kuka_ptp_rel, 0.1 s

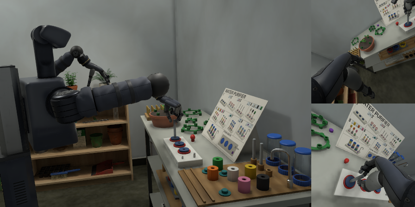R joints 99 19 -100 88 62 -94 107, 619 -86 142, 3 -1 -100, 79 -61 3, 16, tips 15 31 124, 24 62 126, 6 61 125, -10 42 57, -22 42 52. L joints 90 89 -50 120 96 -90 23, 404 379 313, 0 0 -100, -98 18 0, 96, tips 15 12 123, 21 -106 124, 4 -106 125, -13 -107 122, -28 -104 102. Torso joints 598. Base. Camera -161 -1179 502, 51 83 -20, 84 -53 -5

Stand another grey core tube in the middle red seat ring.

R: PTP_REL {A1 0.95, A2 0.37, A3 0.79, A4 -0.19, A5 0.69, A6 -0.69, A7 -1.15}
R: GRIP(35.2)
R: SET_ring({ring_x 0.0, ring_y 1.0, ring_z 1.6})
R: SET_little({little_x 1.2, little_y -1.4, little_z 2.4})
